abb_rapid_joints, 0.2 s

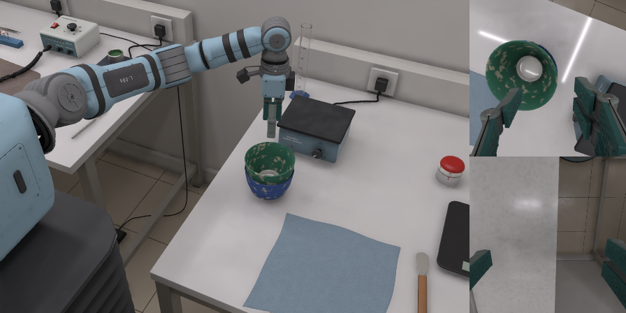R joints 69 0 46 0 -115 0, 552 -212 196, 0 0 -100, 0 100 0, 120. L joints 29 71 65 65 -108 -4, 317 594 190, 3 -7 -100, -34 94 -8, 62. Torso joints 310. Camera 647 -330 989, -31 66 -68, 91 42 0
T_ROB_R: MoveAbsJ [69.5,0.0,45.5,0.0,-115.0,0.0], vmax, fine, tool0;
T_ROB_R: g_MoveTo 120.0;
T_ROB_L: MoveAbsJ [29.1,70.9,64.5,65.2,-108.3,-4.0], vmax, fine, tool0;
T_ROB_L: g_MoveTo 62.3;
Set_torso [309.6];

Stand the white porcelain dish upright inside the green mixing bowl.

T_ROB_L: MoveAbsJ [40.1,69.4,54.9,54.9,-112.8,-13.8], vmax, fine, tool0;
T_ROB_L: g_MoveTo 80.4;
